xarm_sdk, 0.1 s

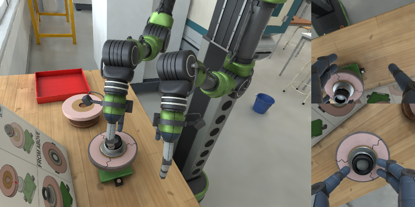R 479 239 137, -1 0 -100, -46 -89 0, 53, tips 0 -35 146, 12 35 146, -12 35 146. L 378 352 152, -1 0 -100, 43 90 0, 104, tips 0 61 146, 12 -60 147, -12 -60 147. Base. Camera 603 631 577, -43 -68 -60, -89 43 15
right.set_servo_cartesian([479.0, 239.0, 136.7, 179.7, 0.2, -27.5])
right.set_gripper_position(356)
right.move_thumb(0.0, -35.2, 145.7)
right.move_index(11.5, 34.7, 146.3)
right.move_middle(-11.5, 34.7, 146.3)
left.set_servo_cartesian([377.9, 352.3, 152.4, -179.9, -0.3, 154.7])
left.set_gripper_position(704)
left.move_thumb(0.0, 61.5, 145.8)
left.move_index(11.5, -60.1, 146.8)
left.move_middle(-11.5, -60.1, 146.8)
base.move(0.0, 0.0, 0.0)

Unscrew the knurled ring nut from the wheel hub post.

right.set_servo_cartesian([479.4, 239.4, 124.8, 179.8, 0.0, -29.1])
right.set_gripper_position(357)
right.move_thumb(0.0, -35.3, 144.9)
right.move_index(11.5, 35.0, 146.5)
right.move_middle(-11.5, 35.0, 146.5)
left.set_servo_cartesian([378.0, 352.4, 152.3, -179.8, -0.2, 154.7])
left.set_gripper_position(707)
left.move_thumb(0.0, 61.7, 145.7)
left.move_index(11.5, -60.4, 146.8)
left.move_middle(-11.5, -60.4, 146.8)
base.move(0.0, -0.1, 0.0)
